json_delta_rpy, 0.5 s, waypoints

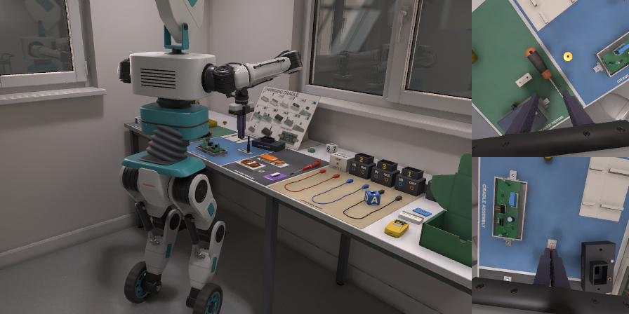R 378 -162 80, 1 0 -100, 91 -41 1, 4. L 433 174 97, 0 0 -100, -78 -62 0, 57. Base. Camera -1330 -955 614, 85 41 -32, 44 -90 2

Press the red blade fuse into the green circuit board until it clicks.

{"right": {"position": {"x": -78.8, "y": 77.5, "z": 31.2}, "rotation": {"roll": -1.1, "pitch": -2.0, "yaw": 0.6}, "grip": 0.00}, "left": {"position": {"x": -0.2, "y": 0.2, "z": 0.0}}}
